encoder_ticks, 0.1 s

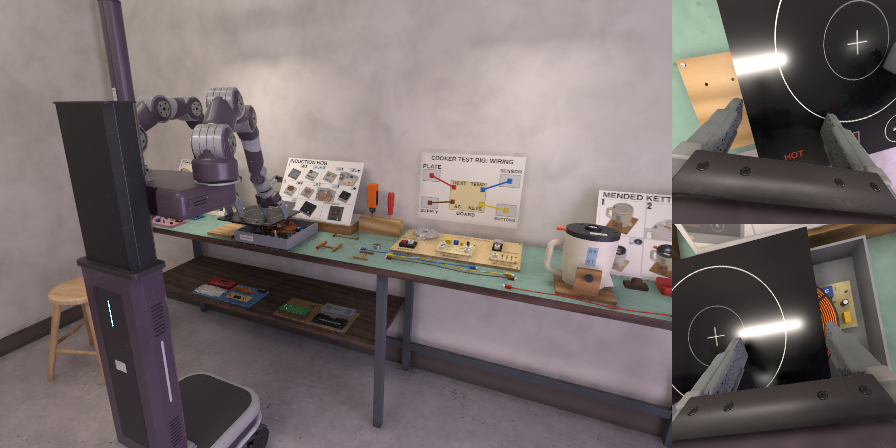R joints -22 47 48 56 85 -9 115, 574 -18 111, 50 4 -86, 1 -100 -4, 94. L joints 3 55 23 82 -122 -15 -79, 530 168 104, 22 -21 -95, -35 -93 12, 94. Torso joints 795. Base. Camera -789 -1003 575, 85 43 -29, 45 -89 -1
1797,2584,2598,2686,3015,1947,3355,94,2088,2669,2312,2978,661,1875,1150,94,795,0,0,2048

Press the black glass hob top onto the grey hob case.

1827,2543,2670,2646,2980,1978,3366,94,2049,2666,2319,2968,684,1866,1145,94,795,0,0,2048
